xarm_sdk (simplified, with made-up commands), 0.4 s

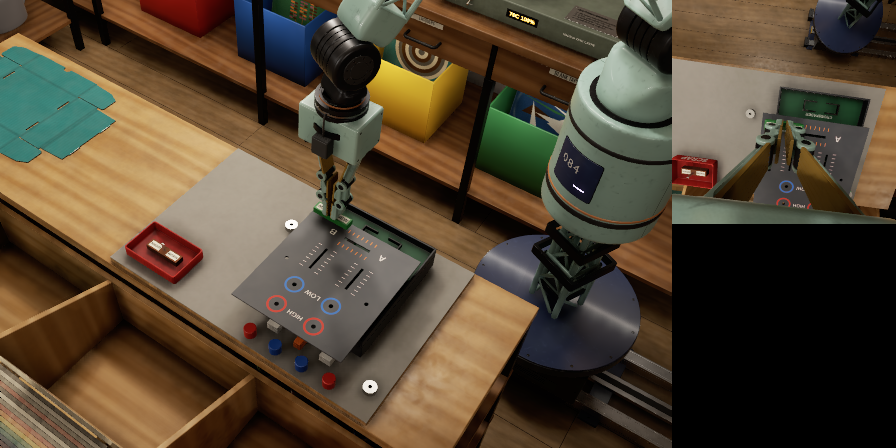R 758 -43 140, 1 -1 -100, -43 90 -2, 5. Base. Camera 1253 761 1154, -35 -56 -75, -87 49 4
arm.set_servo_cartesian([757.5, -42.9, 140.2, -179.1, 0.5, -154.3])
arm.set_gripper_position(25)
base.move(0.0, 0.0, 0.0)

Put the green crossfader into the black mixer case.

arm.set_servo_cartesian([690.9, 8.1, 123.1, -179.9, -0.1, -154.2])
arm.set_gripper_position(0)
